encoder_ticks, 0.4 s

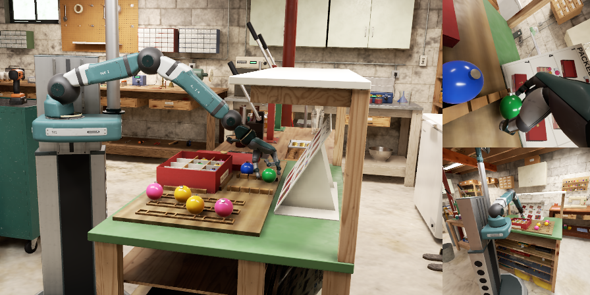R joints -73 65 65 3 -28, 279 727 888, 33 12 -94, -9 99 9, 43, tips 15 6 124, 15 86 126, 6 43 74. Torso joints 689. Base. Camera 1797 217 1308, -96 21 -20, 21 98 3
1213,2789,2793,2087,1734,43,15,6,124,15,86,126,6,43,74,689,0,0,2048

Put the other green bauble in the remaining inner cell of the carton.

1212,2788,2795,2086,1734,35,15,12,124,15,82,126,6,43,74,689,0,0,2048
